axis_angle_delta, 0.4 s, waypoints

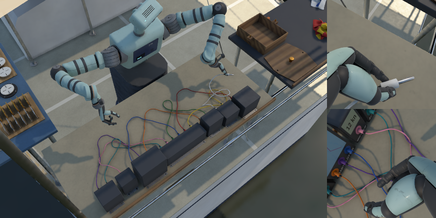R 443 -418 220, 56 66 -50, 18 -68 -71, 18, tips 13 18 105, 13 61 105, 5 36 62. L 504 356 70, 80 16 -58, 55 -60 58, 3, tips 14 -28 105, 13 -50 106, 6 -37 55. Base. Camera 1293 -690 1628, -45 31 -84, 61 80 -3

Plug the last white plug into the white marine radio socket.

right position: 0.0 0.0 0.0; rotation: 0.31 0.89 -0.34 0.3; gripper: 1.9; thumb: 0.0 0.0 0.0; index: 0.0 0.0 0.0; middle: 0.0 0.0 -0.1
left position: 2.2 -0.9 -0.5; rotation: -0.27 -0.19 -0.94 17.7; gripper: 0.1; thumb: 0.1 -0.9 -0.3; index: 0.1 0.8 -0.2; middle: 0.0 -0.1 0.0
base: 0.0 0.0 0.0
